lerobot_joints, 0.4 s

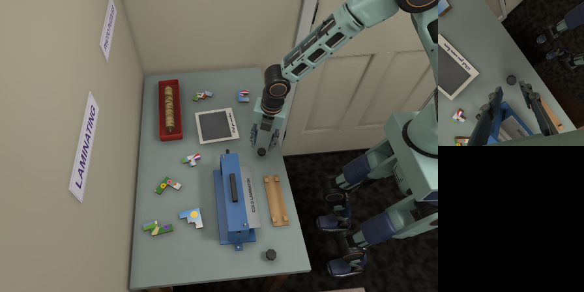R joints 20 34 11 110 -9 34 -74, 499 -92 79, 5 1 -100, -94 34 -4, 46. Torso joints 385. Base. Camera 654 510 925, -1 -58 -82, -100 4 -2
{"j1.pos": 20.3, "j2.pos": 34.4, "j3.pos": 10.8, "j4.pos": 109.5, "j5.pos": -9.2, "j6.pos": 34.3, "j7.pos": -74.4, "grip.pos": 33, "t1.pos": 385.3, "forward.pos": 0.0, "left.pos": 0.0, "turn_left.pos": 0.0}

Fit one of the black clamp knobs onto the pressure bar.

{"j1.pos": 21.0, "j2.pos": 37.0, "j3.pos": 11.5, "j4.pos": 107.8, "j5.pos": -12.1, "j6.pos": 35.7, "j7.pos": -80.0, "grip.pos": 33, "t1.pos": 385.4, "forward.pos": 0.1, "left.pos": -0.2, "turn_left.pos": 0.0}
